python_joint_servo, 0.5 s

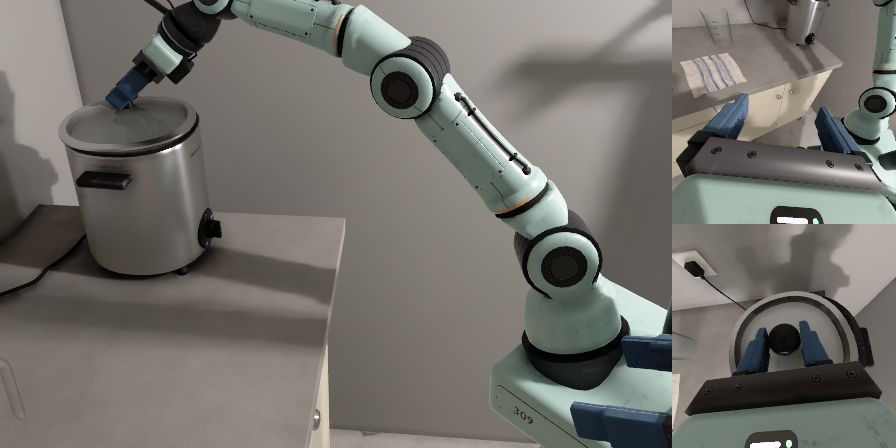R joints 42 19 -23 42 23 55 154, 342 -732 305, 57 -49 -66, -65 -76 0, 43. L joints -3 -14 -4 119 47 69 77, 277 81 272, 16 -88 -44, -99 -17 -1, 94. Torso joints 324. Camera 715 254 692, -53 -66 -53, -77 63 -1
right.servo_j([0.737, 0.330, -0.394, 0.736, 0.397, 0.961, 2.688])
right.gripper.move(0.043)
left.servo_j([-0.044, -0.249, -0.068, 2.075, 0.815, 1.204, 1.343])
left.gripper.move(0.094)
torso.move(0.324)

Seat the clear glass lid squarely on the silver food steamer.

right.servo_j([0.823, 0.379, -0.379, 0.661, 0.466, 0.994, 2.643])
right.gripper.move(0.033)
left.servo_j([-0.044, -0.249, -0.069, 2.075, 0.815, 1.205, 1.342])
